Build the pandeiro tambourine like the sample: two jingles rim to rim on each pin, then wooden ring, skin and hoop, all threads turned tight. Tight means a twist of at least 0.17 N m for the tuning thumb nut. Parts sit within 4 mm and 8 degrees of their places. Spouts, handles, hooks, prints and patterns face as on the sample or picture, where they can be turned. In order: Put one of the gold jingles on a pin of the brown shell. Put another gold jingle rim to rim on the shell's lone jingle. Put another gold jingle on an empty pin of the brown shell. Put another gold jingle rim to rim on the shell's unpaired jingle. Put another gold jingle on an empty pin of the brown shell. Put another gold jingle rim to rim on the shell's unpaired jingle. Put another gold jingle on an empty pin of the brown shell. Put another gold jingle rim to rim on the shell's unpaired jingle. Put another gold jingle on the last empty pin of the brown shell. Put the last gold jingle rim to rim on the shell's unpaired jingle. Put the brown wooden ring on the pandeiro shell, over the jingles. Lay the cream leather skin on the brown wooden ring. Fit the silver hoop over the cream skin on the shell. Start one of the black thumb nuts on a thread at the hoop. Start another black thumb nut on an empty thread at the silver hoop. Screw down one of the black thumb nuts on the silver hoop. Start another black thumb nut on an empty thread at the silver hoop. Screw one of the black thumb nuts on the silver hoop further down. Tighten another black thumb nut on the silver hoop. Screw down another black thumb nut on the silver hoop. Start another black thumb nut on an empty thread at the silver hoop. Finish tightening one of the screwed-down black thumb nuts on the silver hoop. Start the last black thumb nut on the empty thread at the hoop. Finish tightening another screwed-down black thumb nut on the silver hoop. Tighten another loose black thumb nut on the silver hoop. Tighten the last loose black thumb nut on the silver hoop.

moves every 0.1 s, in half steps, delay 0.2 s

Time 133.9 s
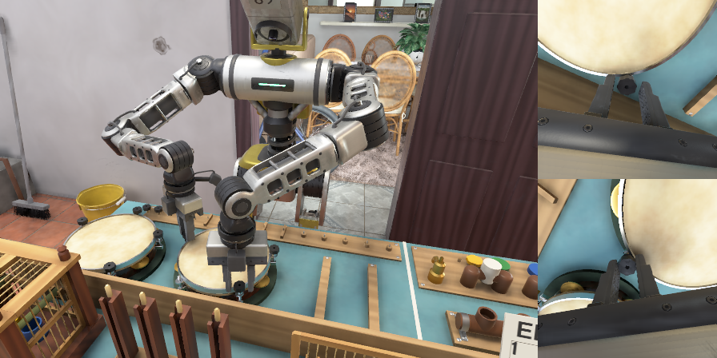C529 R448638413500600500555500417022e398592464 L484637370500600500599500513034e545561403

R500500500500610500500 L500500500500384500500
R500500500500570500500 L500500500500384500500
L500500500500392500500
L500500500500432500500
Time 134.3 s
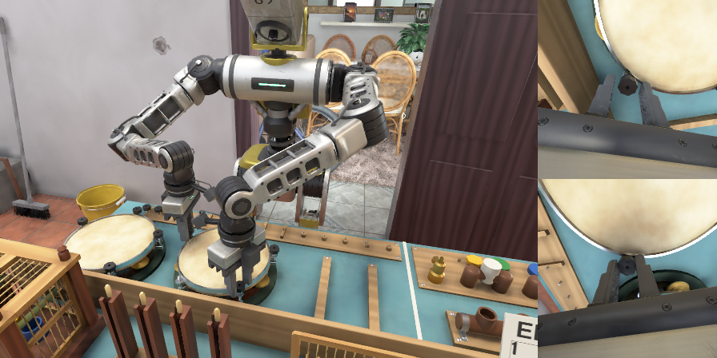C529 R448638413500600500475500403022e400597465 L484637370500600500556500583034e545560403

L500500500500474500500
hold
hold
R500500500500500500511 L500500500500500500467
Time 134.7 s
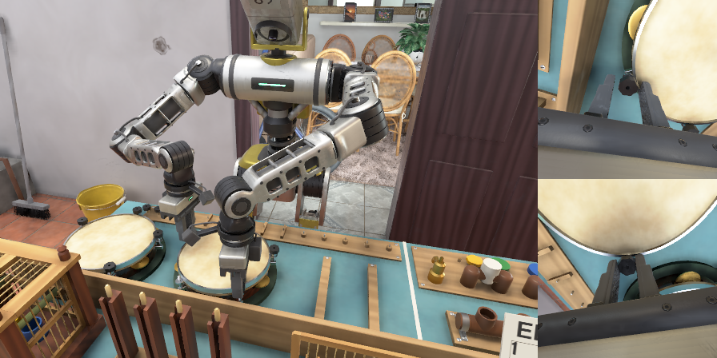C529 R448638413500600500464500407022e400598465 L484637370500600500507500600034e544559403

hold
hold
hold
R500500500500492500500 L502500500500508500500
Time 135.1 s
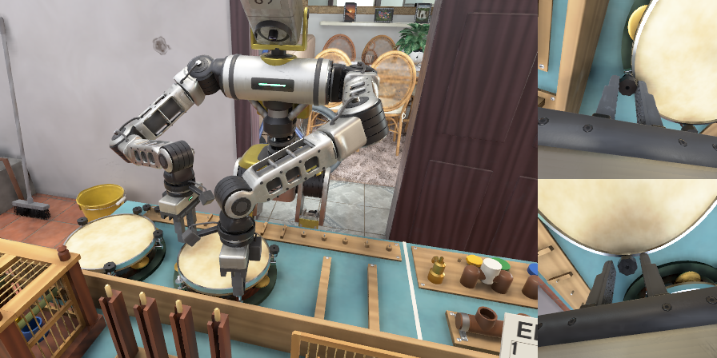C529 R448638413500600500464500407033e400598465 L484637371500600500507500600023e544559403

R500500500500452500500 L502500500500548500500
R500500500500410500500 L502500500500590500500
R500500500500388500500 L500500500500610500500
R500500500500384500500 L500500500500614500500
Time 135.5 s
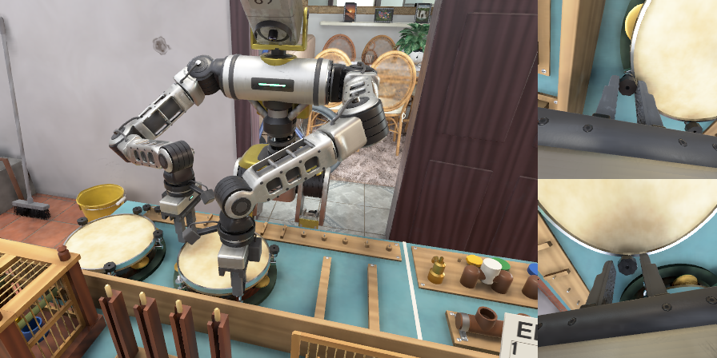C529 R448638413500600500477500403033e400597465 L484637371500600500521500598023e545559403

R500500500500382500500 L500500500500616500500
R500500500500382500500 L502500500500616500500e500496500
R500500500500382500500 L502500500500616500500
R500498500500384500500 L502500500500616500500
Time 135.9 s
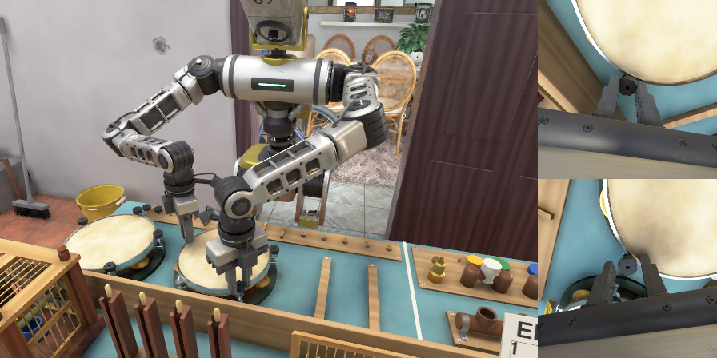C529 R448638413500600500557500418033e397592464 L484637371500600500586500551023e545561403

R500500500500384500500 L502500500500616500500
R502500500500382500500 L502500500500616500500
R500500500500382500500 L502500500498616500500
R500498500500384500500 L502500500498616500500
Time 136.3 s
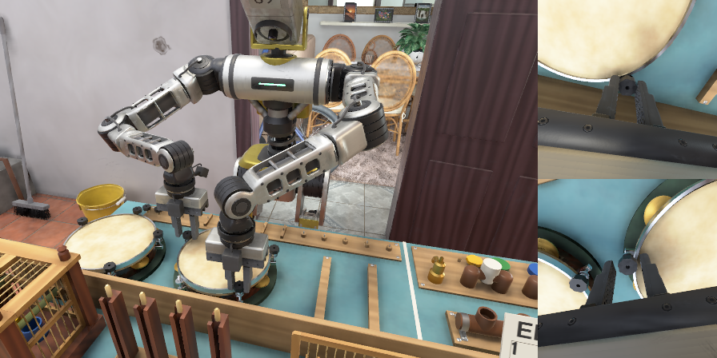C529 R448638413500600500599500489033e396587463 L484637371500600500595500470023e545561403

R500498500500384500500 L502500500500616500500
R502500500500382500500 L502500500500616498500
R500500500500382500500 L502500500500616498500
R500500500500382500500 L502500500500616500500
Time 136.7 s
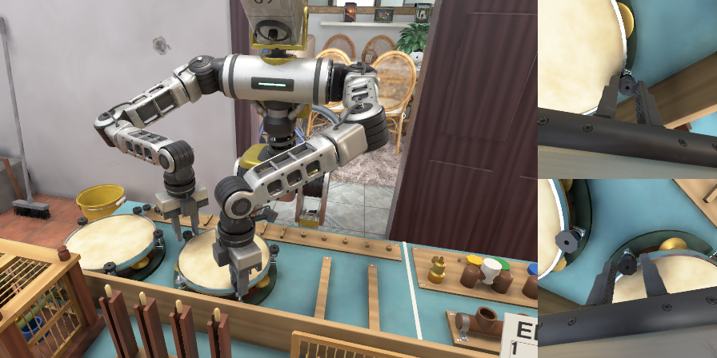C529 R448637413500600500574500568033e395584461 L484637371500600500541500409023e546562403

R500500500502382500500 L502500500500616500500
R500500500502384500500 L502500500500616500500
R500500500500384500500 L502500500500616500500
R500500500500382498500 L502500500500616500500
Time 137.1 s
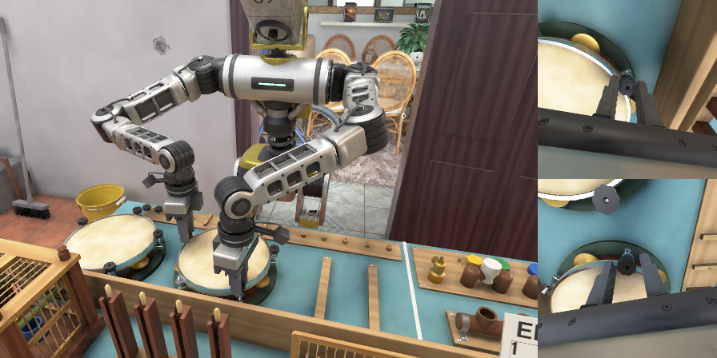C529 R448638413500600500496500600033e394580461 L484637371500600500458500409023e546563403

R500500500500382498500 L502500500500616500500
R500500500500392500500 L502500500500616500500
R502500500500430500500 L502500500498616500500
L502500500498616500500
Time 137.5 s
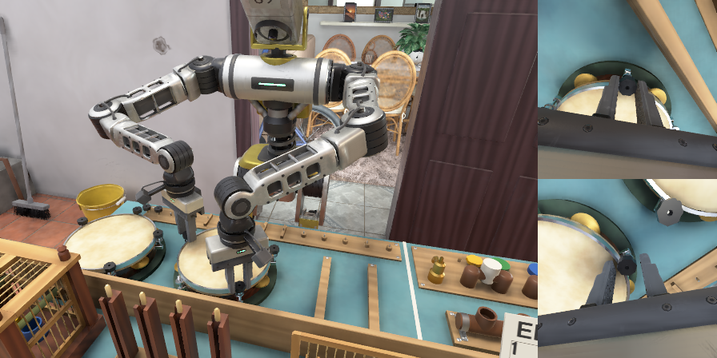C529 R448638413500600500422500563033e393577460 L484637371500600500404500471023e546564403

R500500500500496500500 L502500500500616500500
L502500500500608500500
L502500500500570500500
hold
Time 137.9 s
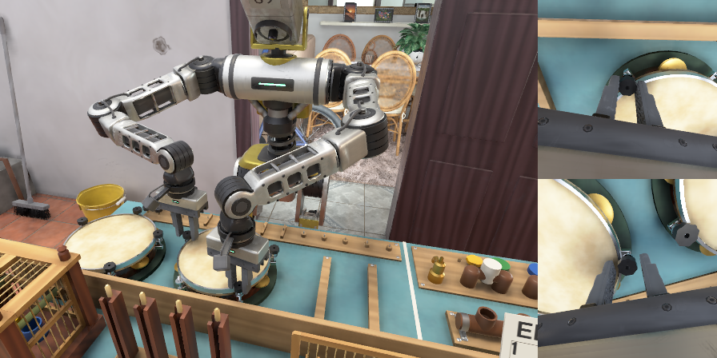C529 R448638413500600500407500536033e393577460 L484637371500600500415500552023e546565403

hold
hold
R500498500500500500467 L502500500500500500511
hold
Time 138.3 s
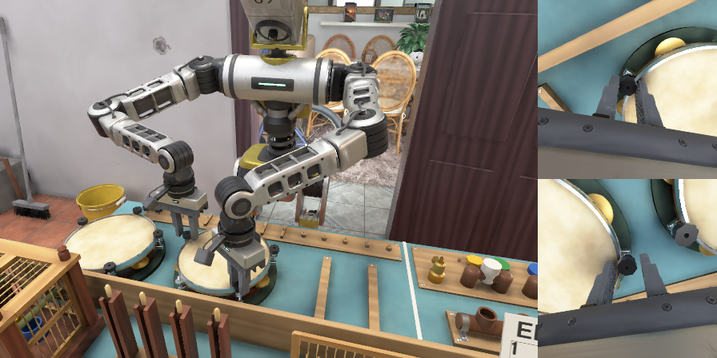C529 R448638413500600500407500536033e393577460 L484637371500600500435500576023e546565403

hold
R500500500 L498500500
R500500500500524502500 L498500500500474500500
R500500500500568502500 L498500500500428500500
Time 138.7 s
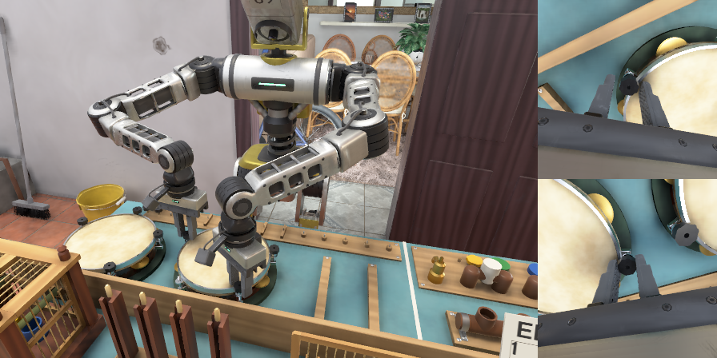C529 R448638413501600500407501536022e393577460 L485637370500600500435500576034e547565403

R500500500500602500500 L500500500500394500500e496488499
R500500500500612500500 L500500500500384500500
R500500500500614500500 L500498500500384500500
R500500500500614500500 L498500500500384500500
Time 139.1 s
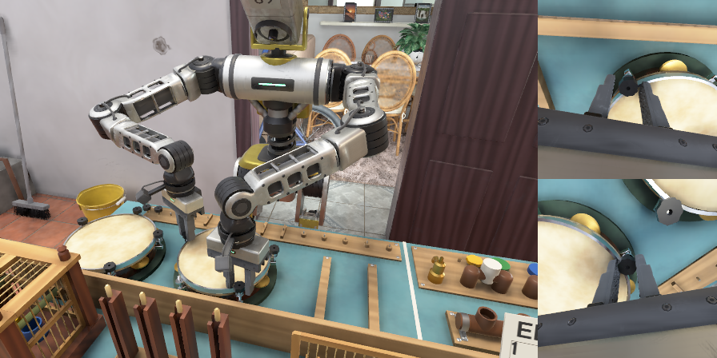C529 R448638413500600500438500578022e393578460 L485637370500600500405500531034e546564403

R500500500500614500500 L500500500500382500500
R500500500500614500500e502510501 L500500500500382500500
R500500500500614500500 L500500500500382500500
R500500500500614500500 L500500500500382500500
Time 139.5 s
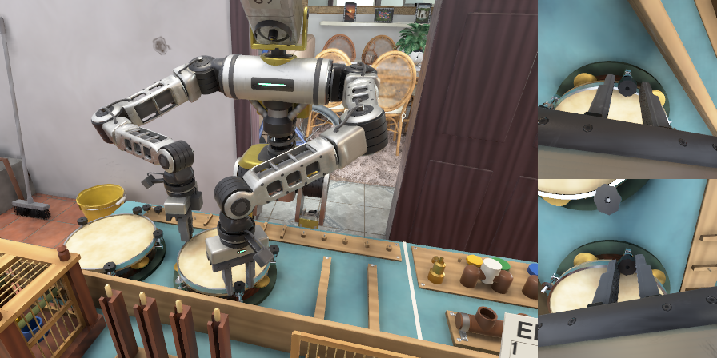C529 R448638413500600500516500599022e394581461 L484637370500600500414500448034e546563403

R500500500500614500500 L500500500500384500500
R500500500500614500500 L500500500500384500500
R500500500500614500500 L500500500500382500500
R500500500500614500500 L500500500498382500500
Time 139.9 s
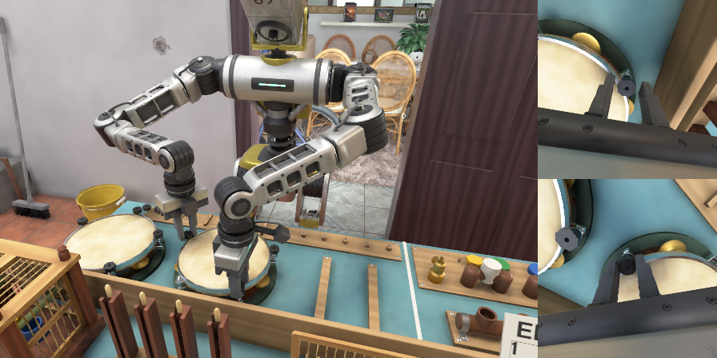C529 R448638413500600500584500555022e395584462 L485637370500600500483500402034e545563403

R500500500500614500500 L500500500498382500500
R500500500500614500500 L500500500500384500500
R500500500500614500500 L500500500500384500500
R500500500500614500500 L500500500500382500500e498492500
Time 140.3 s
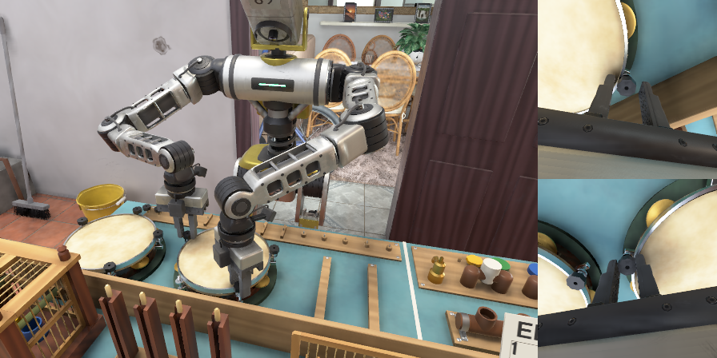C529 R448638413500600500597500475022e396588463 L484637370500600500563500423034e546562403

R500500500500614500500 L498500500500382500500
R500500500500614500500 L498500500500382500500
R500500500500614500500 L500500502500382500500
R500500500500614500500 L500500502500384500500
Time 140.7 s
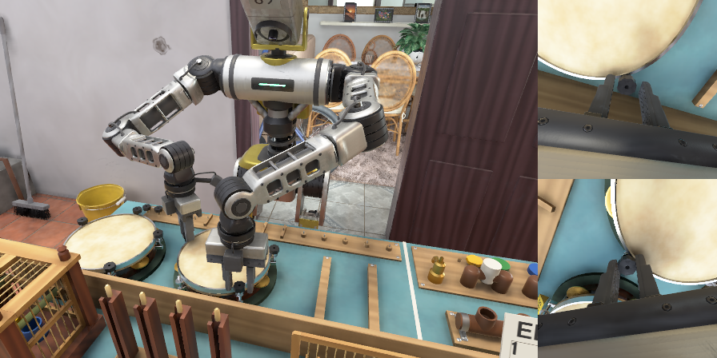C529 R448638413500600500547500412022e398592464 L484637370500600500600500497034e545561403

R500500500500590500500e505512503 L500500500500408500500
R500500500500546500500 L500500500500454500500
R500500500500514500500
hold
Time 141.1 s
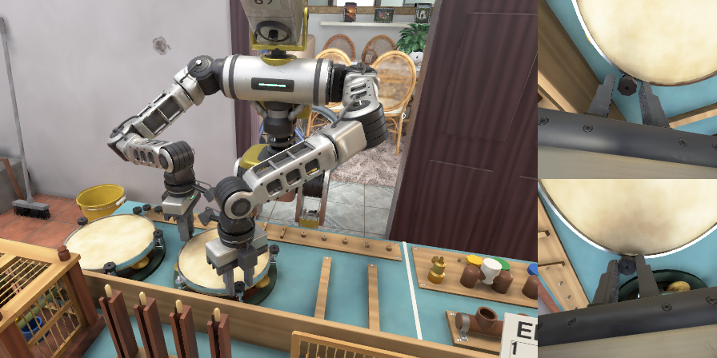C529 R448638413500600500479500402023e400596465 L484637371500600500577500564034e545561403

L500498500500500500500
hold
hold
R500500500500502500514 L500500500500500500467
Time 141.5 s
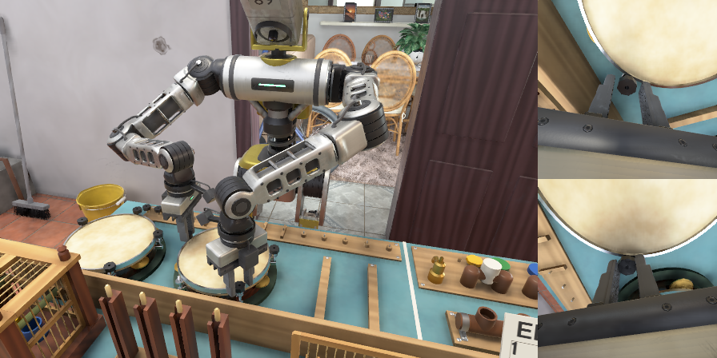C529 R448638413500600500477500403023e400596465 L484637371500600500576500566034e545561403

hold
hold
hold
R500494500 L500500500500526500500
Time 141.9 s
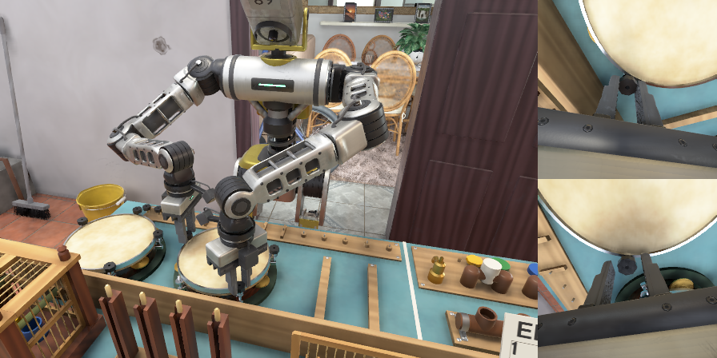C529 R448638413500600500477500403037e400596465 L484637371500600500575500566023e545560403

R500484500 L500502500500572500500
R492474510500482500500 L500502500500604500500e498496500
R479470530500450500500e466468519 L500500500500616500500
R463476549500422500500e447450536 L502500500500618500500
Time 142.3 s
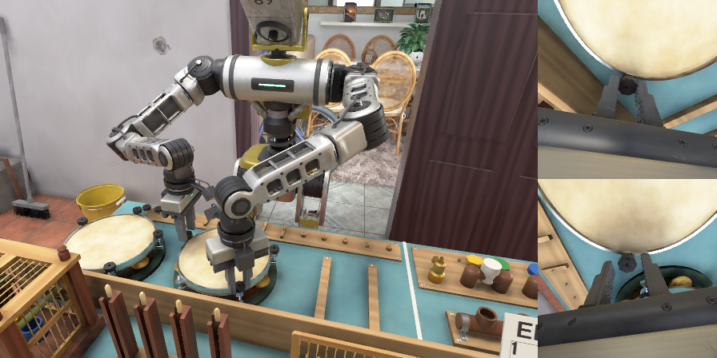C529 R448635413500600500478500403037e399596464 L484637371500600500593500537023e545561403

R453490561500404500500e442452556 L502502500500618500500
R451498568502396500500 L502502500500618500500
R450500572502392500500 L502500500500618500500
R450500570500392500500 L502500500500616500500
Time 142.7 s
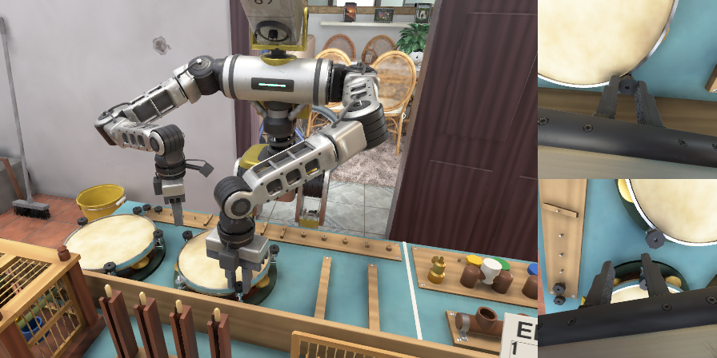C529 R440632424500600500536500407037e390587472 L484637371500600500589500454023e545561403

R450500570500392500500 L502502500500616500500
R450500570500392500500 L502502500500618500500
R450500570502392500500 L502500500500618500500
R449502568502392500500 L502500500500618500500
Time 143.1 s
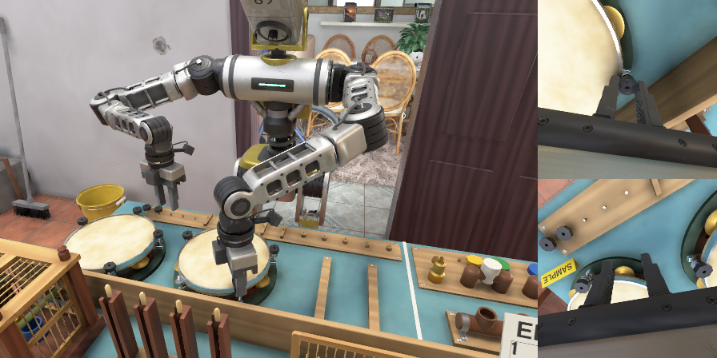C529 R429632439500600499592500460037e380579489 L484637371500600500524500403023e545562403

R449506568500392500500 L502500500500618500500
R456522563500392500500 L502500500500618500500
R465544548500394500500 L502500500500616500500
R478554528500412500500 L502500500500616500500
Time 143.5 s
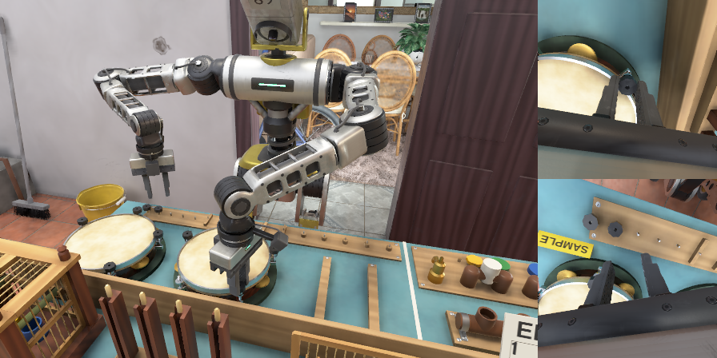C529 R418633454500600500593500536037e377566509 L484637371500600500442500419023e546563403

R489546513500442500500 L501500498500618500500
R499530502500470500500 L501500498500618500500
L501500498500618500500
L501500498500618500500
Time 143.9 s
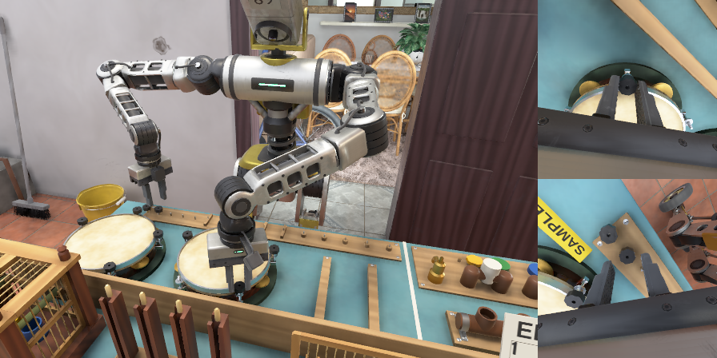C529 R415643459500600500561500580037e377562516 L484637371500600500400500491023e546564403

R500498500 L501500498500616500500
L501500498498590500500
L501500498498546500500
hold
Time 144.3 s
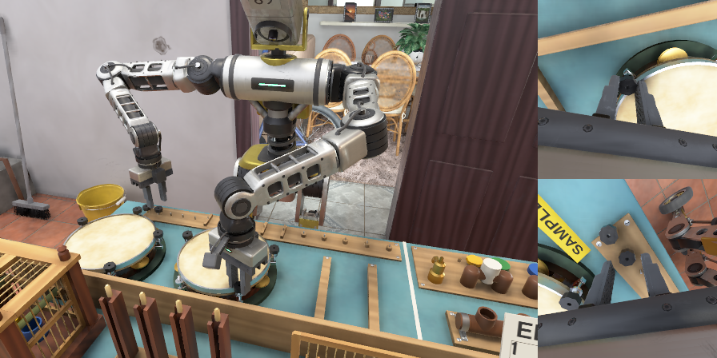C529 R415643459500600500559500581037e377563515 L484637371500600500426500568023e546565403

L500500498500502498500
hold
hold
hold
